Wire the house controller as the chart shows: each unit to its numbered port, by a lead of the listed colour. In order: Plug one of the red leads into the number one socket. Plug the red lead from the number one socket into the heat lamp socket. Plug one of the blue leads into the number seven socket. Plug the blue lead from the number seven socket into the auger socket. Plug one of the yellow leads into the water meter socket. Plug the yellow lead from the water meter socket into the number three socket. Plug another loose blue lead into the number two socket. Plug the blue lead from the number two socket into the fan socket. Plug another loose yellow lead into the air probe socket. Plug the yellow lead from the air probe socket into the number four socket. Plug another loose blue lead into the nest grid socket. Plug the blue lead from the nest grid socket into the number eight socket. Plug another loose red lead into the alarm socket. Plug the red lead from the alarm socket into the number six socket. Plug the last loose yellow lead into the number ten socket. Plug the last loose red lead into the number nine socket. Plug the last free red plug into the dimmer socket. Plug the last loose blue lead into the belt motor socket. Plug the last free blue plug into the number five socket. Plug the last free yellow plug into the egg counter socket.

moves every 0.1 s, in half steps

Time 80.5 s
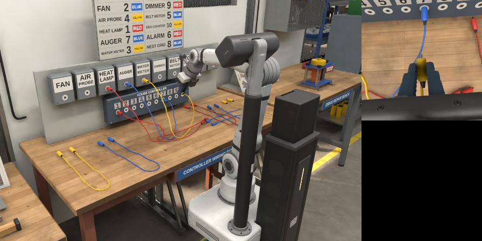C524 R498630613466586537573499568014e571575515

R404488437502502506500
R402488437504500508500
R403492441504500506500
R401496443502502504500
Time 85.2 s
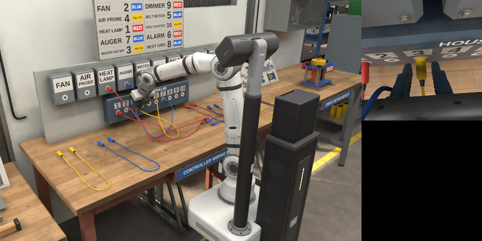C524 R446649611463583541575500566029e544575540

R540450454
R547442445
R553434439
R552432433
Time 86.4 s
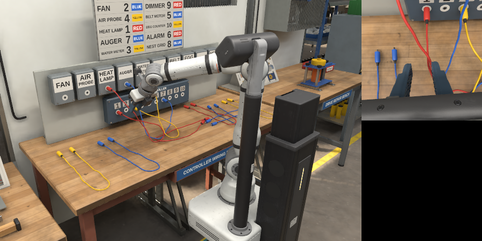C524 R449634566457579543570499571029e566573528

R434556432504492504500
R433566450504492504500
R439572479
R452570501
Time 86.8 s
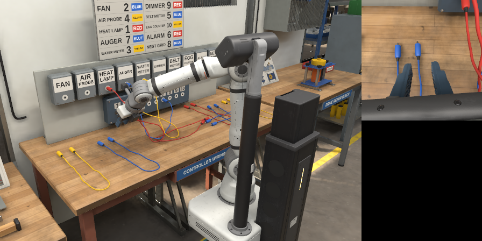C524 R436646555453577543566498575029e553574529

R465560518
R477546519
R489524515
R496508506
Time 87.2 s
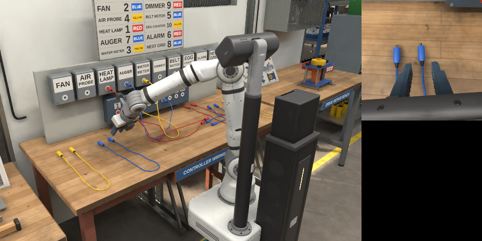C524 R431656558453577543566499575029e544575530

hold
hold
R488518509
R477536519
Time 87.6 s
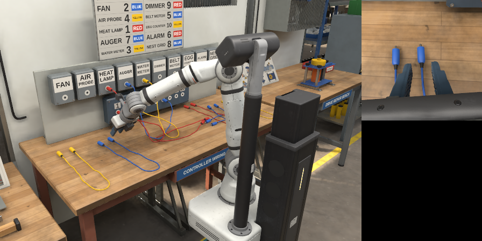C524 R430658560453577543566499575029e543575530

R471548524498500500500
R475540521
R481532519
R483526515
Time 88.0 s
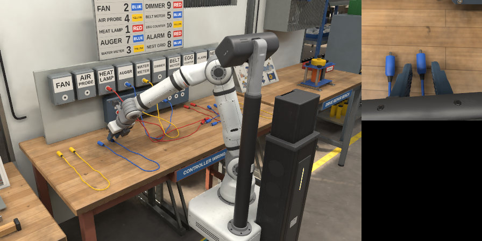C524 R425666564453577542566499575029e535577531

R487520513
R488516509
hold
R498502502
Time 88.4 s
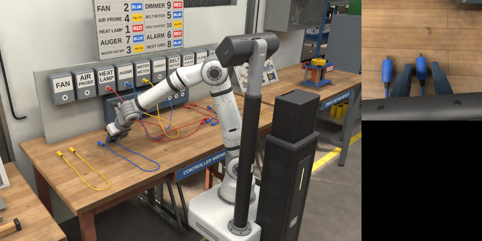C524 R423669565453577542566500575029e532578532

hold
hold
R500500500500500502470
hold
hold
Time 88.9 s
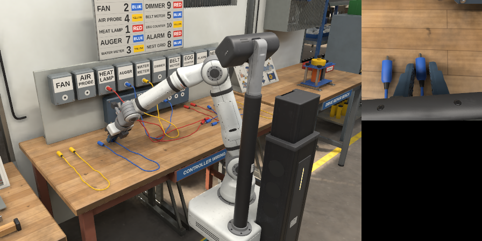C524 R423669565452577543566500575018e532578532

hold
hold
hold
R508490494
R521472481
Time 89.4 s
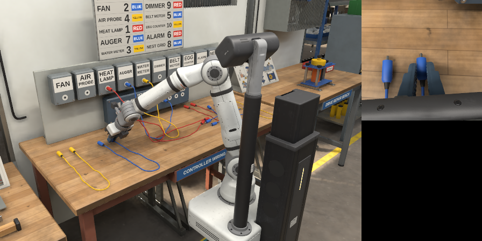C524 R423668565452577542566500575014e532578532

R536448466
R548432457500502498500
R551420451
R549410451500506498500
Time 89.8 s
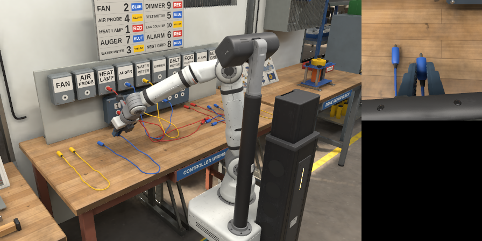C524 R432656557453577543567500574014e545575529

R550404467502508500500
R552404497502508500500
R554414535500508500500
R552434571498508500500
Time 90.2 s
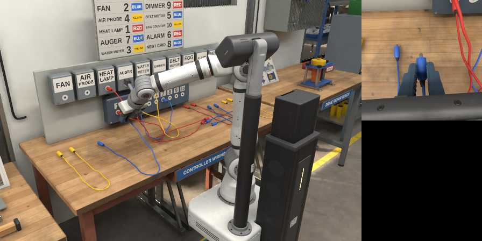C524 R442637556455576546571499571014e560573529

R549454593500508500500
R548462604502508500500
R536480606502508500500
R518504609500506500500
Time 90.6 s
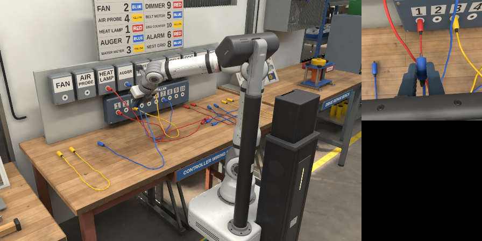C524 R451629575457577548574500567014e567573528

R492538603500504500500
R471564586
R460576566
R459574552
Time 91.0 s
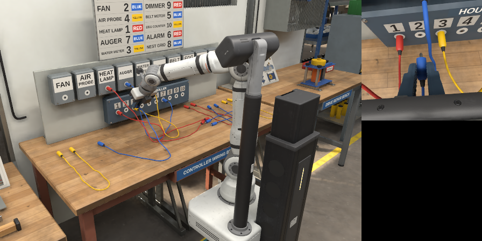C524 R447640593458577548575500566014e556573531

R464562540502500500500
R472548530
R481530519
hold
